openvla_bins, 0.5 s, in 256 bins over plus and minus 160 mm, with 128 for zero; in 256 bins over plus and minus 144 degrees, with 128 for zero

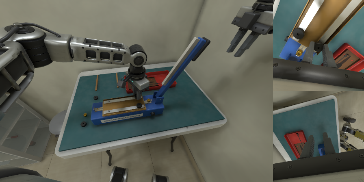R 358 -145 373, 0 68 73, 19 72 -67, 24. L 2 21 509, 0 68 73, -57 -60 56, 22. Base. Head 9 47. Camera 496, 0 -68 -73

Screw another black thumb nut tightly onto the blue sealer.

128 128 128 128 128 128 55 128 128 128 128 128 128 77 128 128 128 128 128
